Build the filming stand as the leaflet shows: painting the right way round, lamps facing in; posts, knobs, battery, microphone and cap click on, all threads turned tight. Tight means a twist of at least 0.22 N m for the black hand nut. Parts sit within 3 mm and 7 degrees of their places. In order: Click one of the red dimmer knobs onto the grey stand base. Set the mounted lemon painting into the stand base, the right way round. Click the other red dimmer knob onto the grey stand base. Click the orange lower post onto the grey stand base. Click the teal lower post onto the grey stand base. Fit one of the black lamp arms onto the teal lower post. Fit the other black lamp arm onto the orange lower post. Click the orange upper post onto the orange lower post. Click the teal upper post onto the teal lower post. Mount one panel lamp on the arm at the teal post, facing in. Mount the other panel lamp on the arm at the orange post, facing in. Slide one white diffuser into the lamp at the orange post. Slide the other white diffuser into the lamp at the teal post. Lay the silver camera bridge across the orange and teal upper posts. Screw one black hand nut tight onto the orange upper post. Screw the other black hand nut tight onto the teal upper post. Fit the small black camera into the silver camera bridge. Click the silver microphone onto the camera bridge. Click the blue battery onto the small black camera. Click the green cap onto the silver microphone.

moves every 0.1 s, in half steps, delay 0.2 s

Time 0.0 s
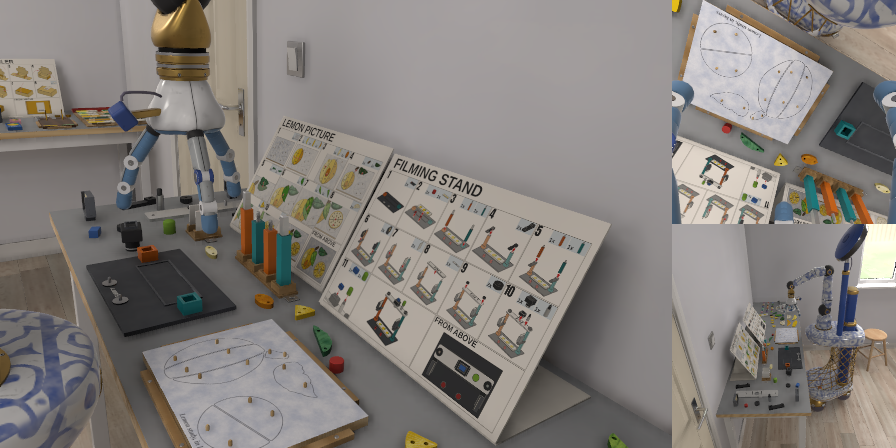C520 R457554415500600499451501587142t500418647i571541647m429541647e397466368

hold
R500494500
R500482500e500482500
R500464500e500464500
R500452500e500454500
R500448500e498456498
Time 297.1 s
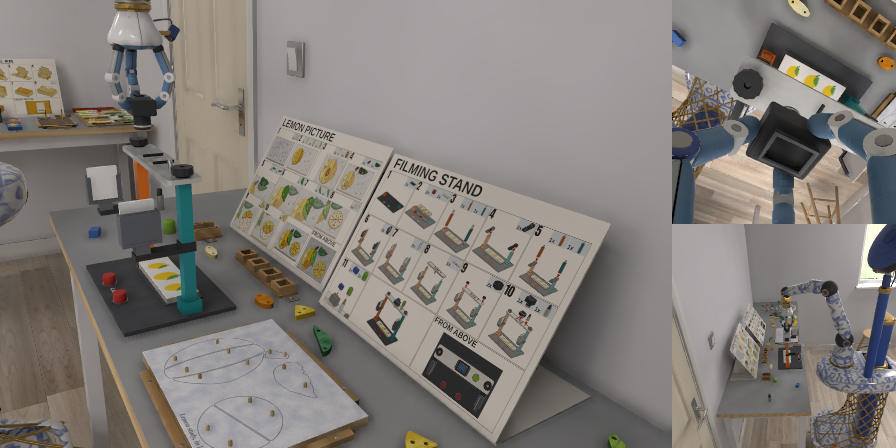C520 R418537499499600501553501415042t500472646i526514646m474514646e344456514

R517518476
R505506491
hold
hold
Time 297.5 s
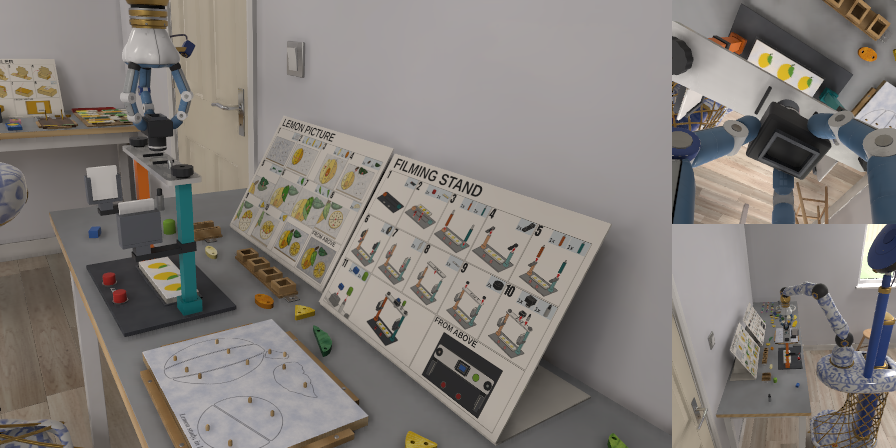C520 R425541490500600500555500416042t500472646i526514646m474514646e351459514

R500502500
R498506502500498498500
R498510502i474488487m526489488
R498510502500498498500
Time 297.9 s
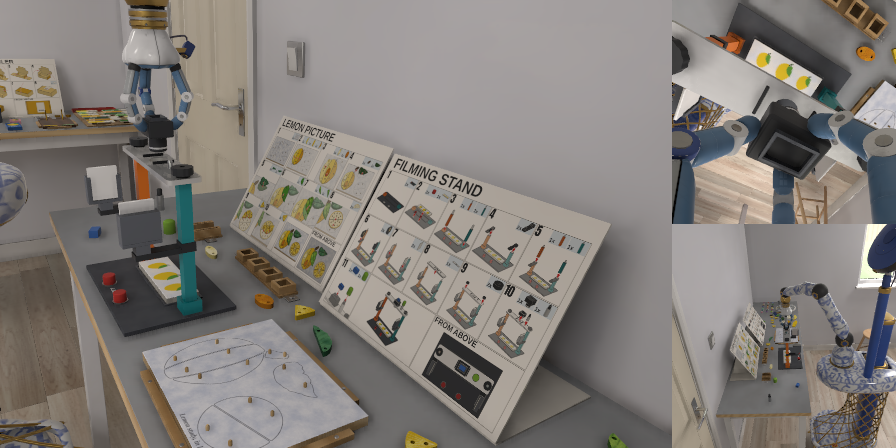C520 R425542490500600500555500416042t500472646i526514646m474514646e350459514

R498510500
R498510502498498498500
R496508502
R498506500
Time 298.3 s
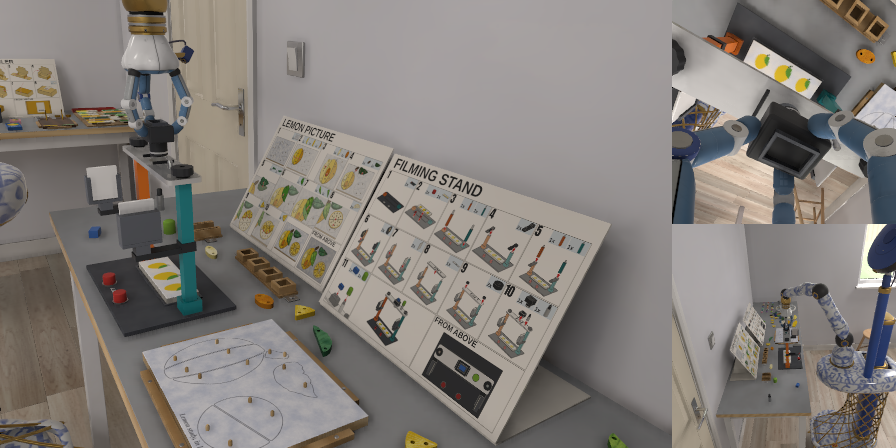C520 R425544490502600500556499417042t500472646i526514646m474515646e350459514

R500506498
R500506500i473489487
R500506500
R500508500
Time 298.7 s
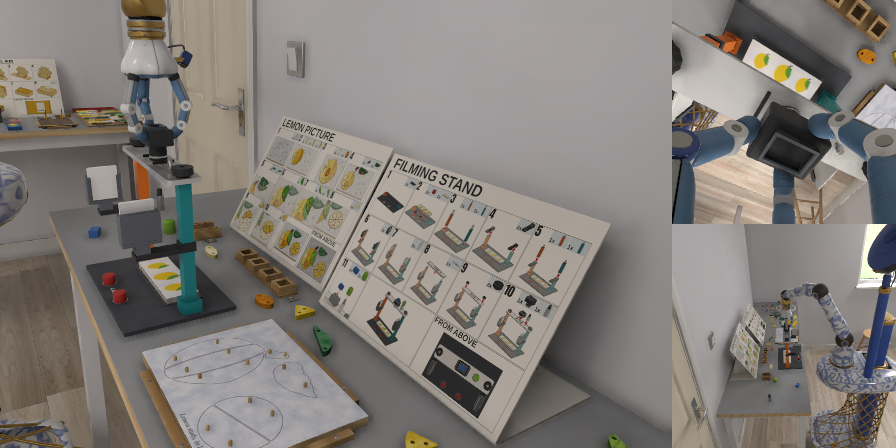C520 R424546491502600499556498417042t500472646i526514646m474515646e350459514

R500510500
R500510500
R500510500
R500510500
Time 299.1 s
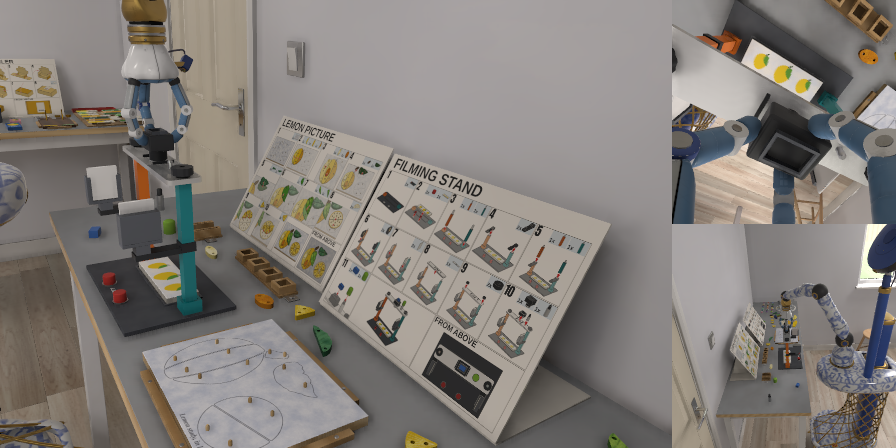C520 R424548491502600499556498417042t500472646i526515646m474515646e351460514

R500510500
R500510500
R500510500
R500508500
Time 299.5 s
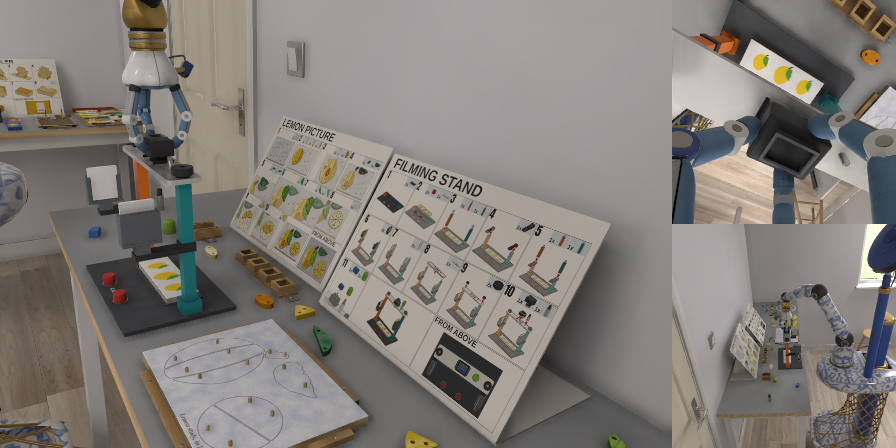C520 R424551491502600499556498417042t500472646i526515646m474515646e352460515

R498506500
R498504500m527490487
R500504500
R500504500
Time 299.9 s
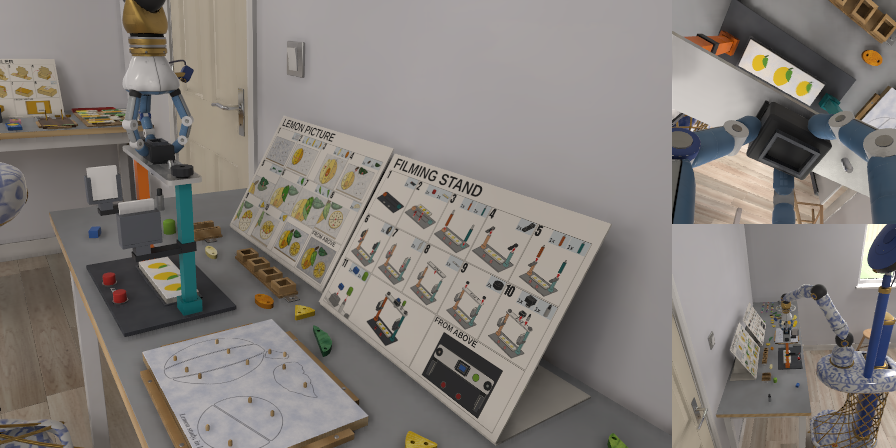C520 R424552491502600499556498417042t500472645i526515646m474515646e352460515

R500498500
hold
R500500500
hold
Rt500516494i473490488
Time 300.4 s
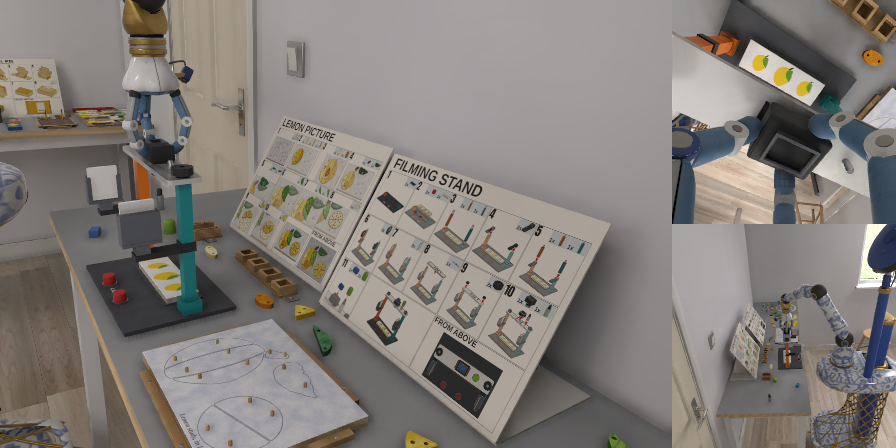C520 R424552491502600499556498417042t500473645i526515646m475515646e352460515

hold
Rt500512495i478491491m522491491
Rt500505498i491496497m509496497
Rt500499500i500499500m500500501
Rt500499500i501500500m499500500
Rt500498500i501501500m499501500
Rt500498500i501501500m499501499
Rt500495500i504502499m496503499
Rt500492501i506504500m493504500
Ri505503500m494503500
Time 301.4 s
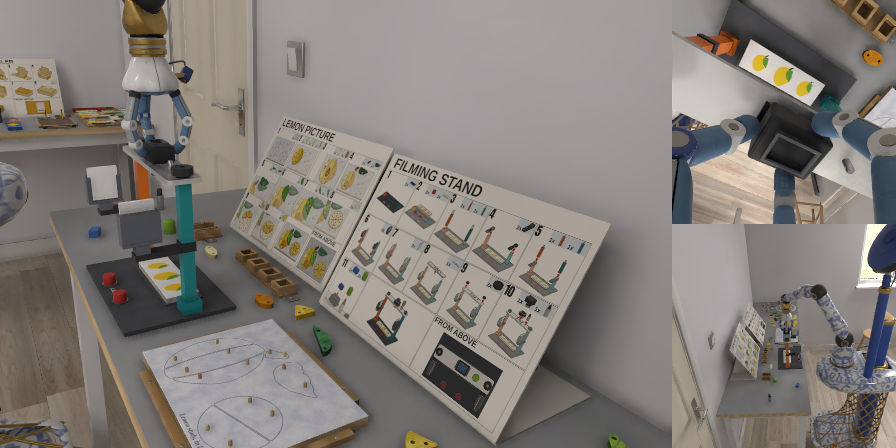C520 R424552491502600499556498417050t500469645i530517647m472517646e352460515

Ri502502500m497501500
Rt500498500m499500500
hold
Rt500499500
hold
R500496500
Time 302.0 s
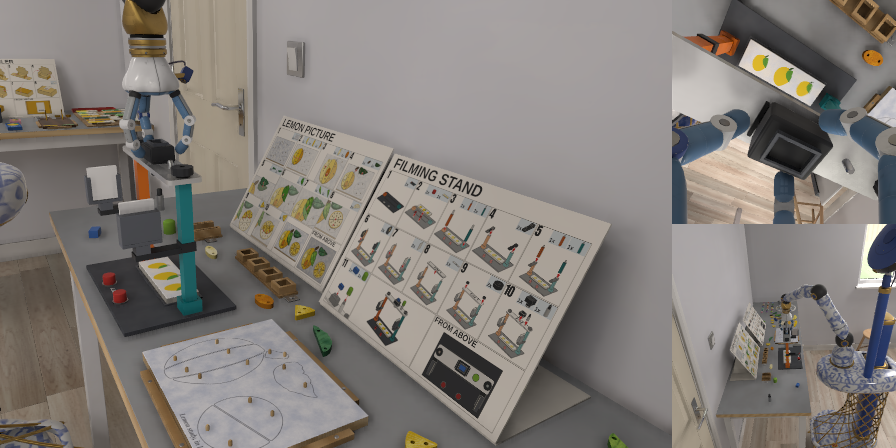C520 R424552491502600499556498417062t500461646i533520646m466520646e352460515

R500486500
R500474500
R500470500
R500472500
R500482500
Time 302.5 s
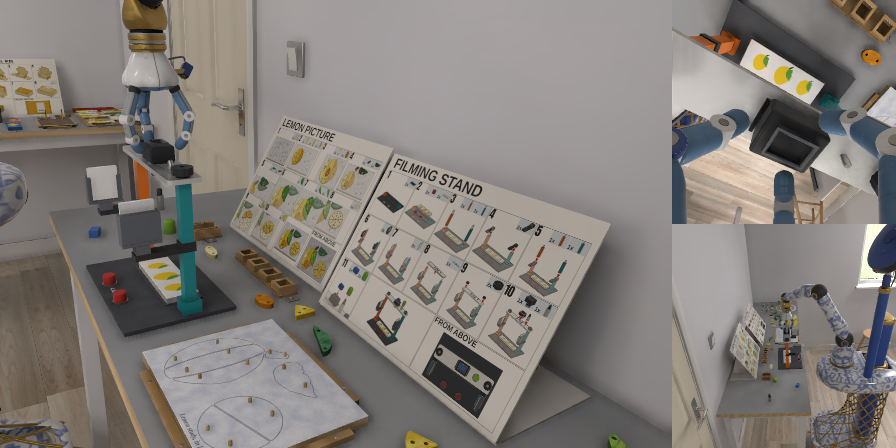C520 R424549491502600499556498417062t500461646i533520646m466520646e351459514

hold
hold
hold
R488494521500502500500t500504500i496497500m504498500
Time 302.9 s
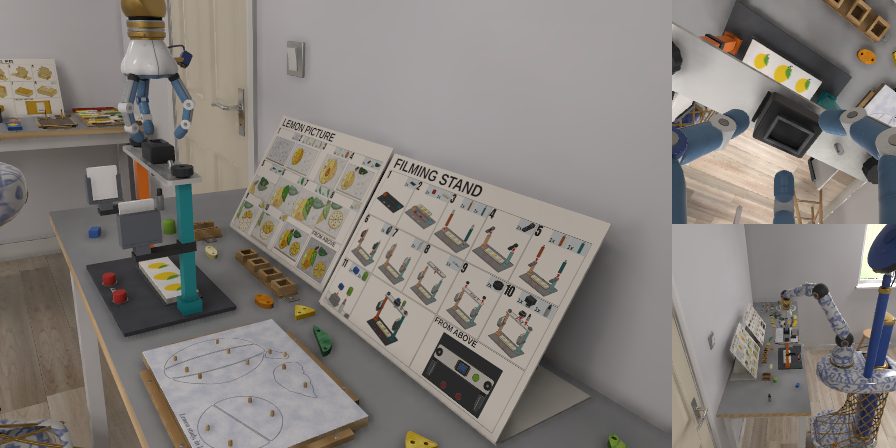C520 R424546491502600499556498417062t500461646i533520646m466520646e350459514

R475486545t500510500i491494500m509495500
R460482577500502502500t500511500i490494500m510494500
R451484600500504502500t500502500i497498500m502498500
R450492614t500508498i489494497m510494497
